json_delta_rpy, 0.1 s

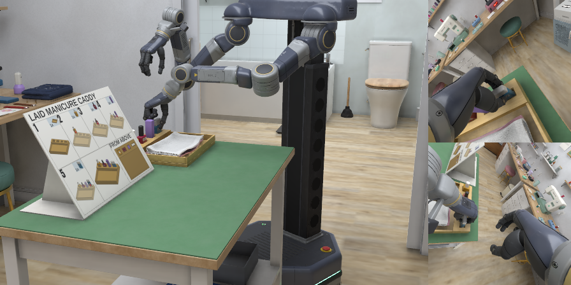R 472 -277 251, 0 0 -100, 100 0 0, 42, tips 15 18 124, 23 76 126, 7 75 126, -10 40 66, -21 39 60. L 542 -174 66, 1 -3 -100, -52 86 -3, 11, tips 16 -33 124, 24 -59 125, 7 -59 125, -10 -43 56, -22 -42 51. Base. Camera 1730 1454 556, -65 -71 -27, -74 67 -1

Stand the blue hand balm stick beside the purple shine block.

{"left": {"position": {"x": -0.3, "y": 0.2, "z": -0.7}, "grip": 0.00}}
